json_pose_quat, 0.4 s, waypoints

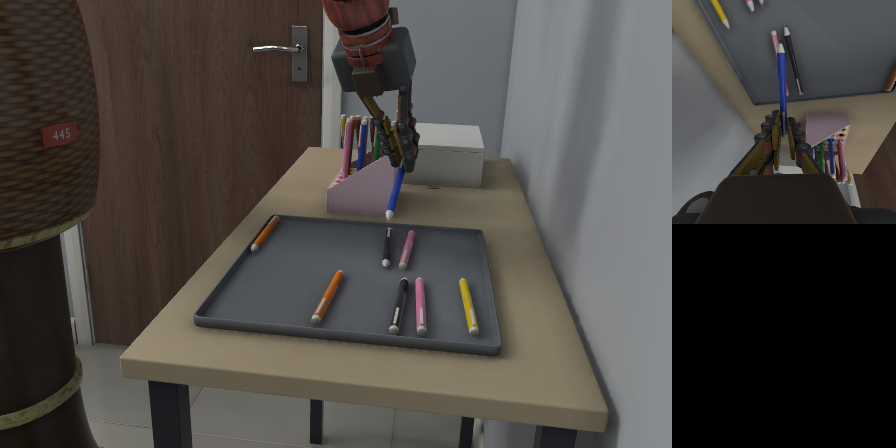R 639 190 138, 14 47 -87, -98 -3 -18, 9. Base. Camera 893 -656 347, -36 87 -34, 92 39 2
{"arm": {"position": [0.639, 0.190, 0.138], "rotation": [0.228, -0.708, 0.659, 0.112], "gripper": 0.009}, "base": [0.000, 0.000, 0.000]}

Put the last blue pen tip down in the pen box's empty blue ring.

{"arm": {"position": [0.575, 0.217, 0.174], "rotation": [0.394, -0.590, 0.678, 0.194], "gripper": 0.000}}
